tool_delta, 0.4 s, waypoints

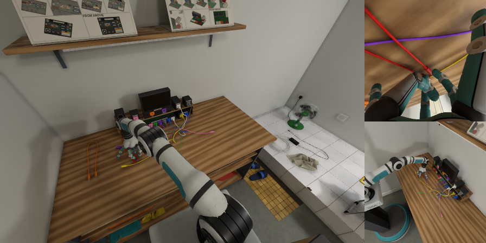R -323 846 568, 16 95 -28, 48 -32 -82, 35, tips 0 28 100, 112 -37 129, 14 20 147, -14 20 147, -111 -36 129. Base. Camera 865, 0 68 73, 100 0 0

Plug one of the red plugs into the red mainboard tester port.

R501497504501497508499t500500499i500500500m500500500r500501500l500500500 B500500500
